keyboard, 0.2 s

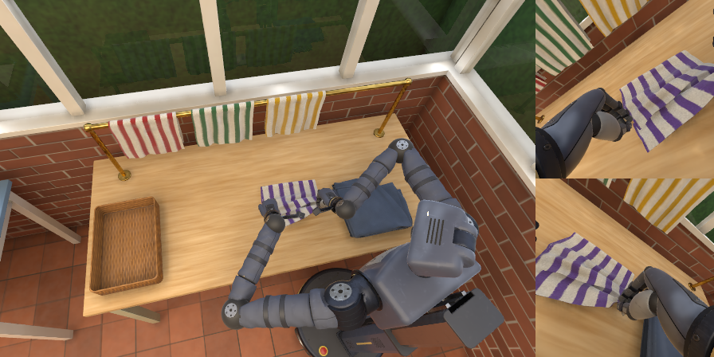R 260 1186 552, -10 99 4, -21 -6 98, 0, tips 14 37 125, 17 52 126, 5 48 125, -13 47 122, -27 49 109. L 62 1187 505, 7 99 7, 23 5 -97, 0, tips 14 -41 123, 21 -52 126, 4 -50 125, -12 -52 122, -28 -54 110. Base. Camera 1273, 3 87 50, 100 -3 0

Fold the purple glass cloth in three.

L> d5 f6 s3 q1 z23 thumb 0 12 1 index 0 -10 0 middle 0 -12 1 ring 0 -10 0 little 0 -8 0
